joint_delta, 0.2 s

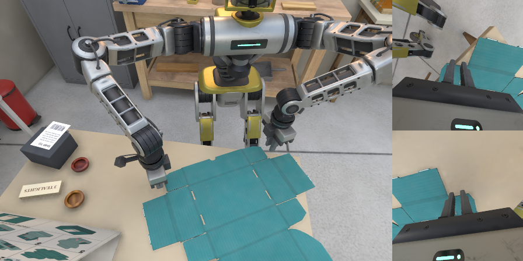R joints 107 58 -124 101 -84 69 -68, 440 -312 39, 0 0 -100, -96 -28 0, 14. L joints 110 24 -123 123 -87 59 20, 322 79 38, 0 0 -100, 96 29 0, 14. Torso joints 334. Base. Camera 785 -211 681, -65 4 -76, 6 100 -1

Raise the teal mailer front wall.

R465496506491481478504500 L472488483489464484516500 B500500500
